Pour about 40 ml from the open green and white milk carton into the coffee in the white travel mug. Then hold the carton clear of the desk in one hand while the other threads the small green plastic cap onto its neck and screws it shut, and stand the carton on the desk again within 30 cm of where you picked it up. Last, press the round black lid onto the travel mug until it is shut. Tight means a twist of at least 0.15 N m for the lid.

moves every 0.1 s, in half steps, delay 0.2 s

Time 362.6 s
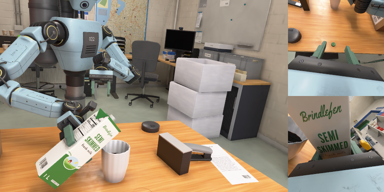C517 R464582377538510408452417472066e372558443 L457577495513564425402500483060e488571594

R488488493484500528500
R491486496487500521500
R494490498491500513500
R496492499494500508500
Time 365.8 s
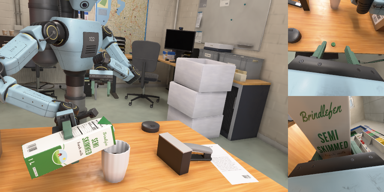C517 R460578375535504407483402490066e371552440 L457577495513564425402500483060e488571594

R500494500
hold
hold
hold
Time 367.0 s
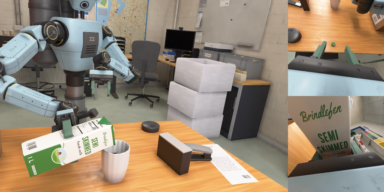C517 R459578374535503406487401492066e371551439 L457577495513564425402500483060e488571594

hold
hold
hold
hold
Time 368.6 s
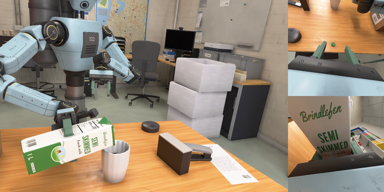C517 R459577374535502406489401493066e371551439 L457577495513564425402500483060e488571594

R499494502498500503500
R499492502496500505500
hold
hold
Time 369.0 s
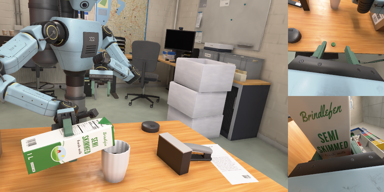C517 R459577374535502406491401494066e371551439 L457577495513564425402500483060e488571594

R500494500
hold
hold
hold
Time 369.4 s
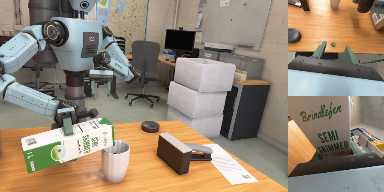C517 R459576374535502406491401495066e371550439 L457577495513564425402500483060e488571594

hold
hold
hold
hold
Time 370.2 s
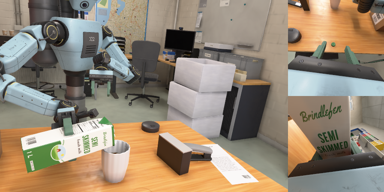C517 R459576374535502406493400496066e370550439 L457577495513564425402500483060e488571594

hold
hold
hold
hold
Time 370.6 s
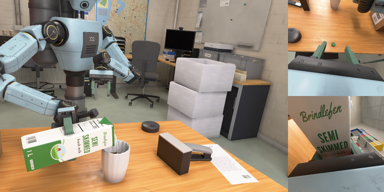C517 R459576374535501406493400496066e371550439 L457577495513564425402500483060e488571594

hold
hold
R500494500499500502500
hold
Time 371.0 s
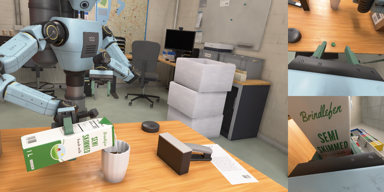C517 R459576374535501406493400496066e371550439 L457577495513564425402500483060e488571594

hold
hold
hold
hold
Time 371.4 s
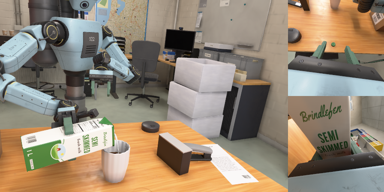C517 R459576374535502406494400496066e371550438 L457577495513564425402500483060e488571594

hold
hold
hold
hold
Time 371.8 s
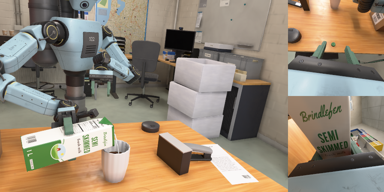C517 R459576374535501406494400496066e371550438 L457577495513564425402500483060e488571594

hold
hold
hold
hold
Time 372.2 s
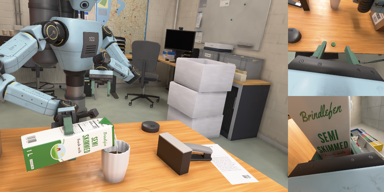C517 R459576374535501406494400496066e371550438 L457577495513564425402500483060e488571594

hold
hold
hold
hold
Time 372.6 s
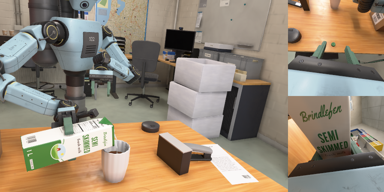C517 R459576374535501406494400496066e371550438 L457577495513564425402500483060e488571594

hold
hold
hold
hold
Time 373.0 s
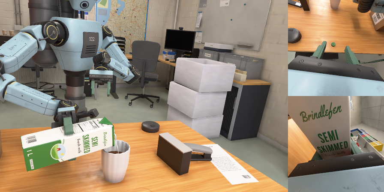C517 R459576374535501406494400496066e371550438 L457577495513564425402500483060e488571594

hold
hold
hold
hold
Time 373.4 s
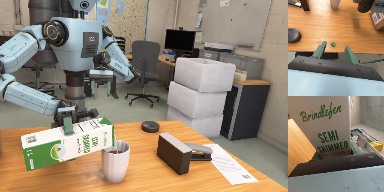C517 R459576374535501406494400496066e371550438 L457577495513564425402500483060e488571594

R500498503501500498500
R502508504508500486500
R504518505514500473500
R506520505517500470500
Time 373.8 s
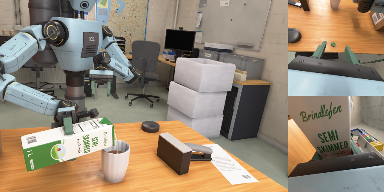C517 R459577374535503406489401493066e371551439 L457577495513564425402500483060e488571594

R510516507518500469500
R511512508518500469500
R513508509517500470500
R516500512517500470500
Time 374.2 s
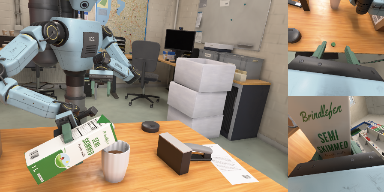C517 R461581376537507407466408479066e371555441 L457577495513564425402500483060e488571594

R519494514517500470500
R521484515517500470500
R521480515516500472500
R513484509510500483500
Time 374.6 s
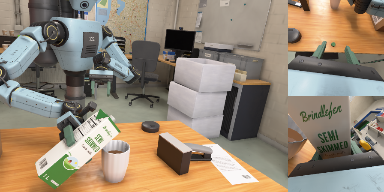C517 R465582378538511408448421469066e372557442 L457577495513564425402500483060e488571594

R505492504
hold
hold
R491504496492500511500
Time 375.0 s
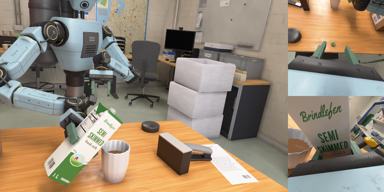C517 R467580379540513409439429464066e373559443 L457577495513564425402500483060e488571594

R482510491485500524500
R478508489480500530500
R478502489480500530500
R481494489482500531500
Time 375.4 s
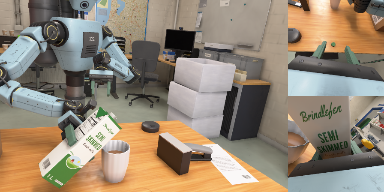C517 R464582377538510408450418471066e372557442 L457577495513564425402500483060e488571594

R484490491481500533500
R488484493480500530500
R488484496483500527500
R491478496485500524500
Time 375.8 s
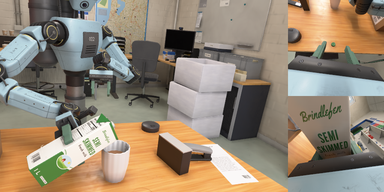C517 R461581375536506407469407481066e372555441 L457577495513564425402500483060e488571594

R495478496486500522500
R497480498489500519500
R497482500492500514500
R499486502493500510500
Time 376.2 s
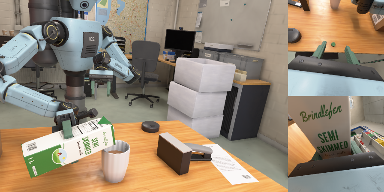C517 R460578374535503407486401492066e371551439 L457577495513564425402500483060e488571594

R500490500495500506500
R500492500498500503500
R499492502498500503500
hold
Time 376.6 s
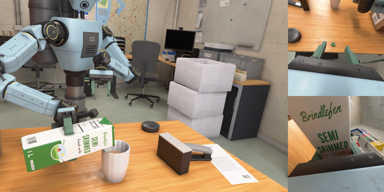C517 R459576374535502406493400496066e371550438 L457577495513564425402500483060e488571594

hold
hold
hold
hold
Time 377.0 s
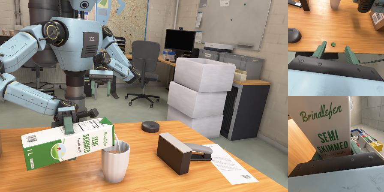C517 R459575374535501406494400496066e371549438 L457577495513564425402500483060e488571594

hold
hold
hold
R502508501508500486500
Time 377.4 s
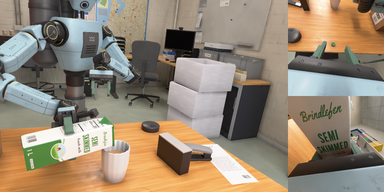C517 R459575374535501406494400496066e371549438 L457577495513564425402500483060e488571594

R505520504516500472500
R508522506518500469500
R510516507518500469500
R511512508518500469500e502524514
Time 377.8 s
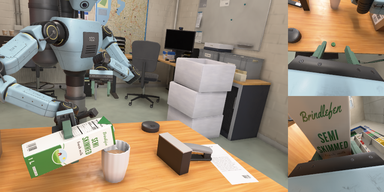C517 R460580375536505407478403487066e371552440 L457577495513564425402500483060e488571594

R513510512517500470500
R516500512517500470500
R518490513517500470500
R521484515517500470500
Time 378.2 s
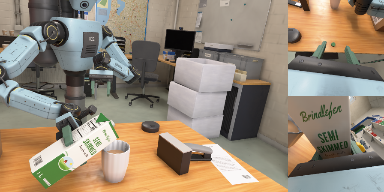C517 R463582376537508408458413475066e372556442 L457577495513564425402500483060e488571594

R521482515516500472500
R514484508510500483500
R505492504
hold
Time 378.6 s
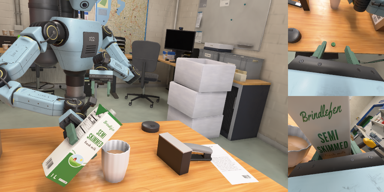C517 R467580379540513409440429464066e373559443 L457577495513564425402500483060e488571594

hold
R492496507501500496500 L501510496500506500496
R484496515503500492500 L503524485503512500500
R473496527508500486500 L507544473506520499500
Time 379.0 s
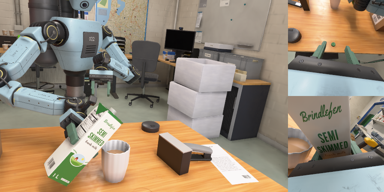C517 R467580380540513409438430463066e373559443 L457578494512564424401500484056e488571594

R461496536513502479500 L510560463507530500500
R453494540513502475500 L512568459509534501500
R453494545514502473500 L513564462507532500500
R456496547514502473500 L510550473504524501500
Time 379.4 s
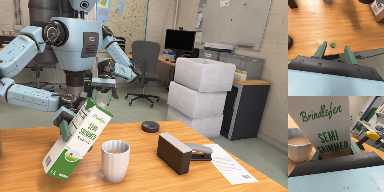C517 R460580386541514410430441459066e366557444 L459588487499568427400501501056e490569594

R466496550514502473500 L507532483503514500500
R488494553514502473500 L503514492502508501500
R509494556516500472500 L501504498500502500500
R525494558514500471500
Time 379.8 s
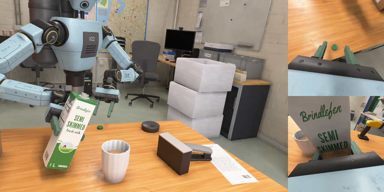C517 R453580398544517412419465453066e355555447 L461598482487571430402500518056e492565591

R531496560516502472500 L499500502500500500500
R532496558514502473500
R531496552512500477500
R523494539510498483500
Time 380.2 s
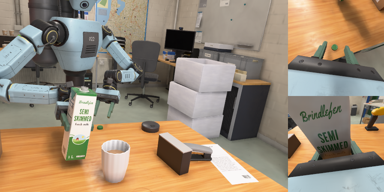C517 R458580410547517413413489451066e358566454 L461598482488571430402500518056e492565591

R512496524507500490500
R505496511502500494500
R502496504
hold
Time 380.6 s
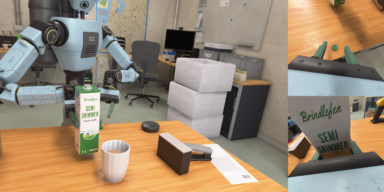C517 R462579416548518414413499451066e361570457 L461598482488571430402500517056e492565591

hold
R499496502500500500500 L500512497
L498528493
L495542489
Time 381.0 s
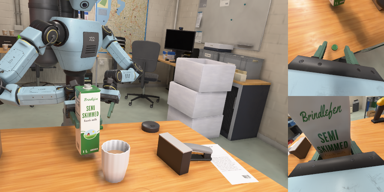C517 R462579416549517414413500450066e361570457 L461599481488571430402500517056e491566590

L493546485
L494540488
L498528493
L500518497
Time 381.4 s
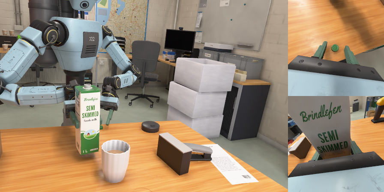C517 R462579416549518414413500450066e361570457 L460608478487571430402500517056e487569589

L500510497
L498504499
R500498500
hold
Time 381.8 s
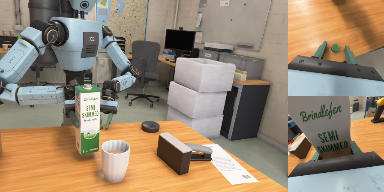C517 R462579416549517414413500450066e361570457 L460610478487570430402500518056e486569588

hold
L498502499
L500500497501500498495
hold
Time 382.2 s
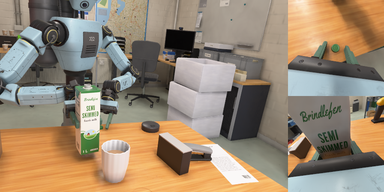C517 R462579416549517414413500450066e361570457 L460610478487570430402500518056e487569588

hold
L500500500500500500495
hold
L500498500498500499495
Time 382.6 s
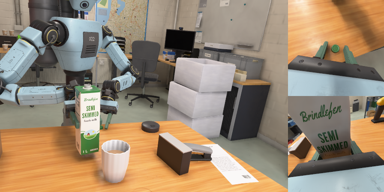C517 R462579416549517414413500450066e361570457 L459610477487571431402500518046e486569588

hold
L500500503500498500495
hold
L500500500500500500495
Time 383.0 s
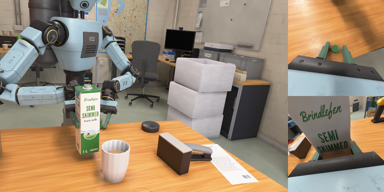C517 R462579416549517414413500450066e361570457 L460610478488571430402500518036e486569588

hold
L500498500500500500495
hold
L500500500500500500495
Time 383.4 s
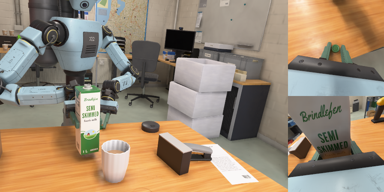C517 R462579416549517414413500450066e361570457 L460610478488571431402500518027e486569588

hold
L499500502
L499496502
L499486502
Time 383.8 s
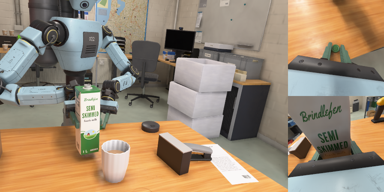C517 R462579416549517414413500450066e361570457 L460610477488571431402500518026e486569588

L502470501
L507446500500496500500
L513424499500488500500
L522410501500480500500e520474490
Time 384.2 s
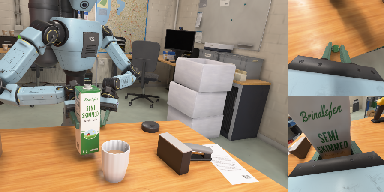C517 R462579416549517414413500450066e361570457 L460605478488571430401500517026e487568588

R500496503 L529402501500472500500
R505496514 L536398502500468500500
R510496527 L539398501500464500500
R521496550 L540398502500464500500
